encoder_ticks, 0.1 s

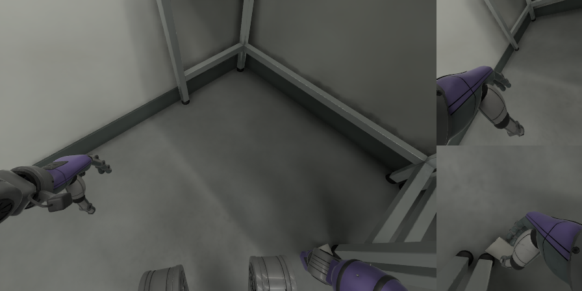R joints 26 37 -41 73 -4 -45 -45, 202 -393 72, 13 -81 -57, -10 56 -82, 35, tips 15 24 124, 21 80 126, 6 69 125, -10 40 66. L joints 26 51 5 144 35 -85 37, 427 266 443, -15 0 -99, -99 0 15, 86, tips 15 3 124, 24 -97 126, 7 -97 125, -10 -40 66. Torso joints 6. Base. Head -6 60. Camera 273 -7 863, 50 -5 -87, -10 -99 0
2346,2470,1576,2881,2002,1533,1541,35,15,24,124,21,80,126,6,69,125,-10,40,66,2347,2628,2106,3684,2443,1084,2463,86,15,3,124,24,-97,126,7,-97,125,-10,-40,66,6,0,0,2048,1982,2732

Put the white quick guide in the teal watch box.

2343,2469,1578,2878,1986,1536,1548,36,15,24,124,21,80,126,6,70,125,-10,40,67,2347,2628,2106,3684,2442,1084,2463,86,15,4,124,24,-96,126,7,-97,125,-10,-40,66,6,0,0,2048,1982,2732
